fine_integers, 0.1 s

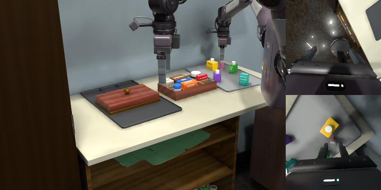R 249 -781 78, 0 0 -100, -6 -100 0, 36. L 464 227 330, 0 0 -100, 0 -100 0, 110. Base. Camera 345 1234 682, 17 -91 -39, -99 -17 -4
24901,-78059,7837,-31399,1017,61,3570,46368,22693,33042,-31405,-4,26,11000,0,0,0

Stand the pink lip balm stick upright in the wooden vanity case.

24899,-78040,6796,-31385,1014,71,3270,46363,22709,33035,-31402,-3,19,11000,11,0,-2
